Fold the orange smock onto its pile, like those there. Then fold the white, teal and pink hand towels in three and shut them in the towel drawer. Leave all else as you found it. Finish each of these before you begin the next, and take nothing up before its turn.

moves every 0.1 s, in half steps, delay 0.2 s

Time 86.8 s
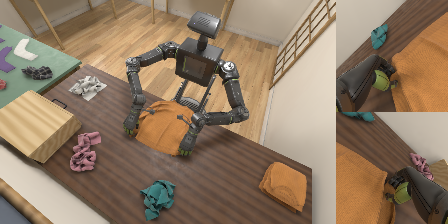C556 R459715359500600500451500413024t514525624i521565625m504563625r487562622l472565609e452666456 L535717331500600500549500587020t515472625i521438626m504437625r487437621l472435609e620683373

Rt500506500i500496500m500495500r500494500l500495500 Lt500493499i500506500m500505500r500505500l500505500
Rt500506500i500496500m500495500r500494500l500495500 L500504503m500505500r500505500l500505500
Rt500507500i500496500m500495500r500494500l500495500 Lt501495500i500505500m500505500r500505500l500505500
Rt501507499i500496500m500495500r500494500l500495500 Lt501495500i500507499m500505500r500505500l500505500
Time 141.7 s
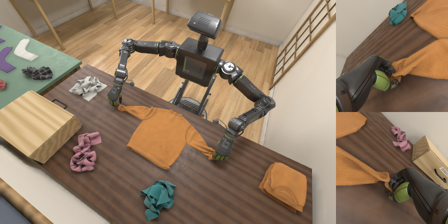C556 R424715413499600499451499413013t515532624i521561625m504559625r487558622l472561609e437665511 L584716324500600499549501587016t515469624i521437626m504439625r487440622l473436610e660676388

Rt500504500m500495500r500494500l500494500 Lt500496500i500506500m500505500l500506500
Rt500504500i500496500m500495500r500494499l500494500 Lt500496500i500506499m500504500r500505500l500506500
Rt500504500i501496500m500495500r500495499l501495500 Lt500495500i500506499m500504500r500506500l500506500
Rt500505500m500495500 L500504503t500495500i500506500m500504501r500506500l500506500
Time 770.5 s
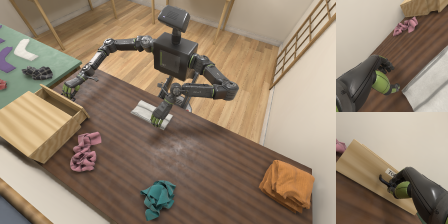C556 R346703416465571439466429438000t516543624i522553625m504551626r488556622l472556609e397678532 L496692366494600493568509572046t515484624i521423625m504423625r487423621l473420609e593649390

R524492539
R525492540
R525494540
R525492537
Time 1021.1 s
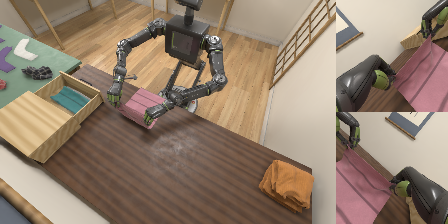C556 R432693394494582443491442419000t512550623i523551626m502554627r488547621l472549610e428673517 L479693365451582471571557541000t514459621i521453625m504455625r487454622l473452609e591663418

R514508525493500500500e497520525 L518508530497500505500
R515510528493500500500 L518510530498500506500
R515514528493500503500 L519514531497500508500
R515516528492498501500 L519516531495502507500
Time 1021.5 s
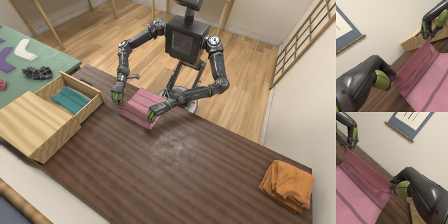C556 R434694398493579439490439421000t512550623i523551626m502554627r488547621l472549610e428676521 L482695371448580469569560540000t514459621i521453625m504455625r487454622l473452609e595670420

R516518529492498501500 L519518531495502507500
R516518529492500501500 L518518530495500507500
R516520529493500500500 L519522531497500508500
R515522528493500500500 L519520531497500508500
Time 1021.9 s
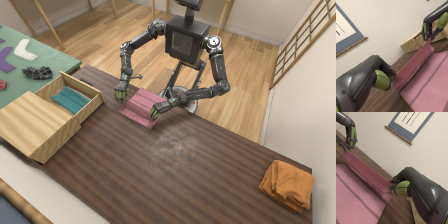C556 R438698404492576435491435425000t512550623i523551626m502554627r488547621l472549610e428683527 L486698377444576467566565538000t514459621i521453625m504455624r487454622l473452609e601679424

R516522526492500501500 L519522528495500507500
R516522526492500501500 L517524527495500507500
R516522526492498501500 L517524527495500507500
R515524528492498501500 L517524527495500507500
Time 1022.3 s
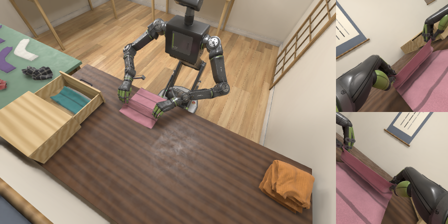C556 R441703409492572431491431429000t512550623i523551626m502554627r488547621l472549610e432692534 L490703383441572465563569536000t514459621i521453625m504455624r487454622l473452609e606689430

R515524528492500501500 L516524529497500508500
R513522524493500500500 L514522525497500508500
R508512516496500499500 L510512514
hold
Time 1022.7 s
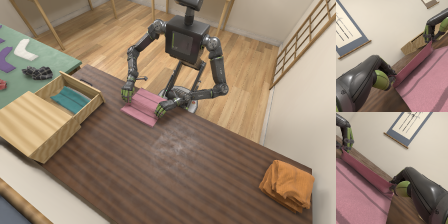C556 R444709415492567427492426433000t512550623i523551626m502554627r488547621l472549610e438702542 L493709390437568463558574534000t514459621i521453625m504455624r487454622l473452609e610700440

L502498501
hold
hold
hold
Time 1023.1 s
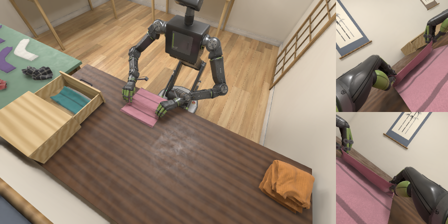C556 R445710416492567426492426433000t512550623i523551626m502554627r488547621l472549610e439703543 L494710390436567462558574534000t514459621i521453625m504455624r487454622l473452609e610701441

R496488492 L496486492
R490478483502500501500 L490476483500502497500
R488474479504500501500 L488474479501502496500
R488474482506500499500 L488476479503500495500
R488474482506500499500 L488474479
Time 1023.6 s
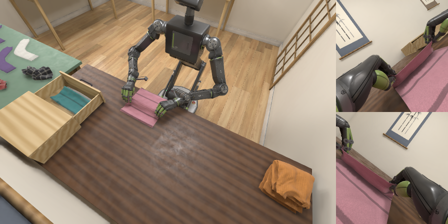C556 R443707413491568427492427433000t512550623i523551626m502554627r488547621l472549610e437699539 L492707388437568463559573534000t514459621i521453625m504455624r487454622l473452609e609697437

R488474482 L490472480502500497500
R490472480503498500500 L488474479
R490474480504498501500 L487474476502500497500
R486476478506500502500 L485476477503502495500
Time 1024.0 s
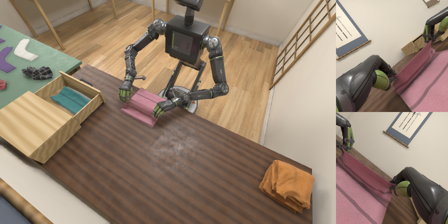C556 R441702409492570430491429430000t512550623i523551626m502554627r488547621l472549610e433693534 L489702383439571464561571535000t514459621i521453625m504455624r487454622l473452609e606690431

R485478477506500499500 L486476475502502494500
R486478475506500499500 L485478472502500494500
R486478475507500500500 L483480473503500495500e477450474
R486480475507500500500 L484480471505500493500e474446474
